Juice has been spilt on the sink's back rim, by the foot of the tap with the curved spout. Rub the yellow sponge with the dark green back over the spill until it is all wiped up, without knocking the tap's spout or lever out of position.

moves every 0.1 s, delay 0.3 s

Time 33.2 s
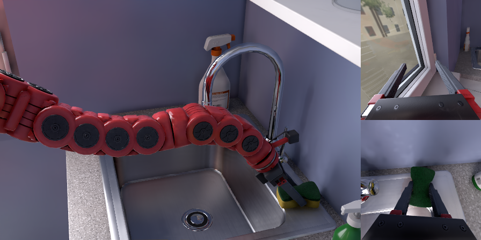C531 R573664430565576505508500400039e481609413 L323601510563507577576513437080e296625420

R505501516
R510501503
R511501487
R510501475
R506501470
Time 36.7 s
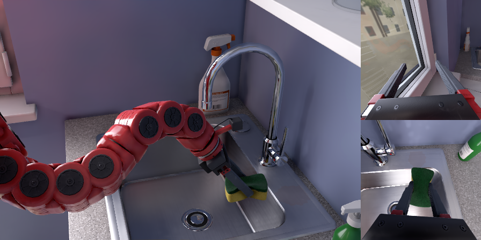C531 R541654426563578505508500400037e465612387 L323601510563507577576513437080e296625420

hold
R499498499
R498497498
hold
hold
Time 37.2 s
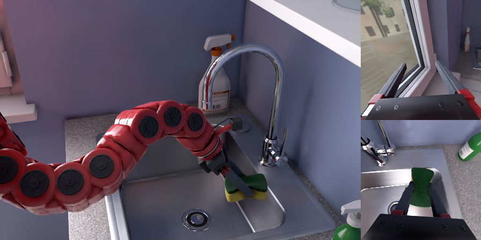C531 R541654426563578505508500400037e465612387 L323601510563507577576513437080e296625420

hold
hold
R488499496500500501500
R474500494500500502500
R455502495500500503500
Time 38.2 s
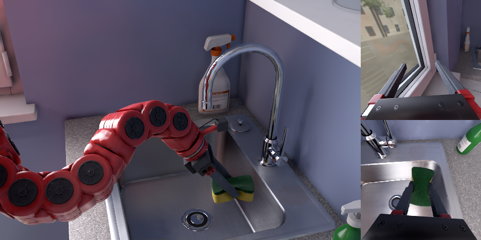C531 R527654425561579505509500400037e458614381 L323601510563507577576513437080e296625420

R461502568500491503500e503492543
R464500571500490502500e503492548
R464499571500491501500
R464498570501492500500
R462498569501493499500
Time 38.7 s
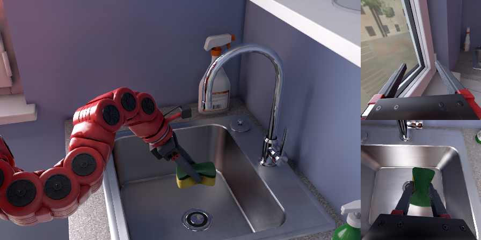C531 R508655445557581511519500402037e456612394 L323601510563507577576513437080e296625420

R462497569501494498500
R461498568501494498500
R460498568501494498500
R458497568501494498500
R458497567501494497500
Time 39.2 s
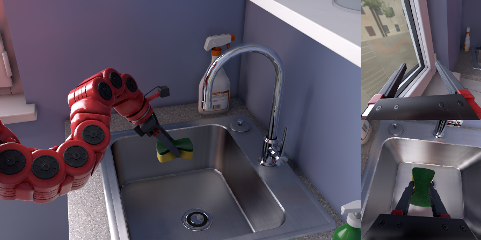C531 R494656473556581516529500404037e452612416 L323601510563507577576513437080e296625420

R457497566501494497500
R458498566502494497500
R458497566502493497500
R460500563502494498500
R465506553501494498500
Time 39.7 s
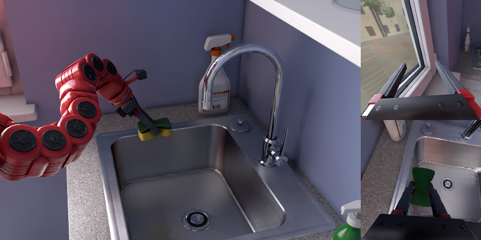C531 R478656499557580521536499407037e440611438 L323601510563507578576513437080e296625420

R471513544
R480519528501497498500
R487521517
R494515507
R498508502
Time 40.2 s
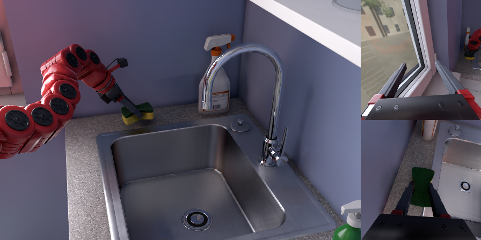C531 R464658521556579526542500409037e423611455 L323601510563507578576513437080e296625420

hold
hold
hold
hold
hold
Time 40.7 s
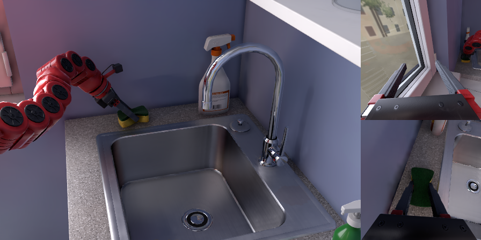C531 R462663524557578527543500410037e420613456 L323601510563507577576513437080e296625420

R501499499
hold
R501499499
hold
hold
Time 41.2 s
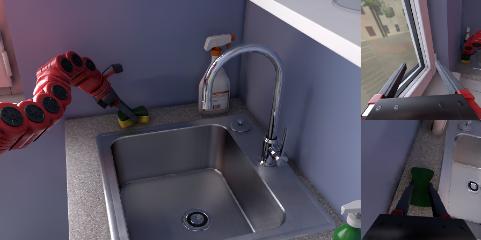C531 R462663524557578527543500410037e420613456 L323601510563507577576513437080e296625420

R501499499500500500540
R501499499500500500540
R500499499500500500540
R500499499500500500540
R500498499500500500525
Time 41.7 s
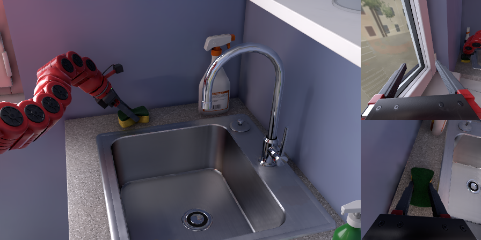C531 R462664524557578527543500410037e421613456 L323601510563507577576513437080e296625420

hold
hold
hold
R499494498501500498500
R497486498502500496500
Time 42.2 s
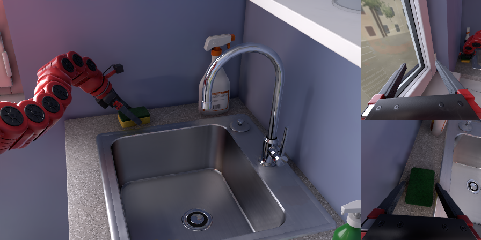C531 R462664524557578527543500410080e421613456 L323601510563507577576513437080e296625420

R494476495504500492500
R493466492505500489500
R491462489506500488500
R490462485505500488500
R490466485505500490500
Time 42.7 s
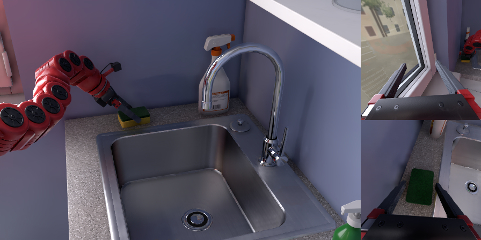C531 R461659524561574529543500410080e421613453 L323601510563507577576513437080e296625420

R492473486503500492500
R495482489502501494500
hold
R498495496
hold
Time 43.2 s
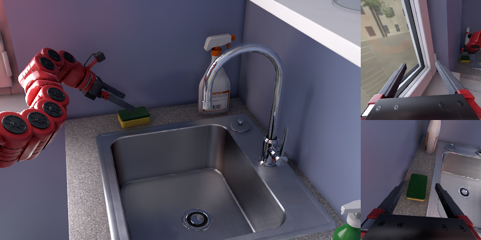C531 R458646519570563534544500410080e422612448 L323601510563507577576513437080e296625420

R500498498500500500500
R500499499
hold
R500499499
hold
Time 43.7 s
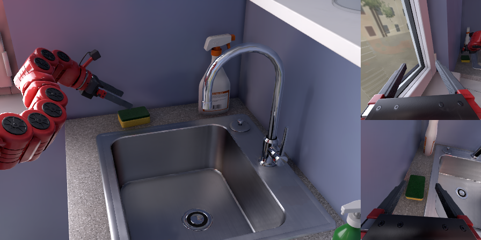C531 R457645518571561534543500410080e421612447 L323601510563507577576513437080e296625420

hold
hold
hold
hold
hold
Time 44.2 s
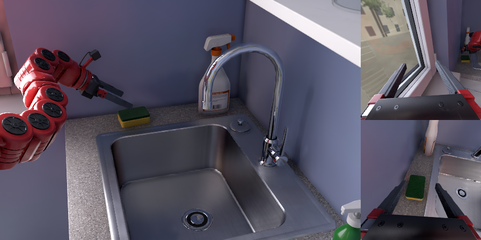C531 R457645518571561534543500410080e421612447 L323601510563507577576513437080e296625420

hold
hold
hold
hold
hold
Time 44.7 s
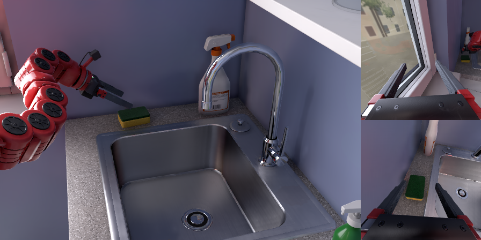C531 R457645518571561534543500410080e421612447 L323601510563507577576513437080e296625420

hold
hold
hold
hold
hold
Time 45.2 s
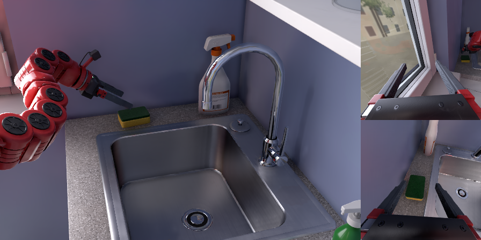C531 R457645518571561534543500410080e421612447 L323601510563507577576513437080e296625420

done
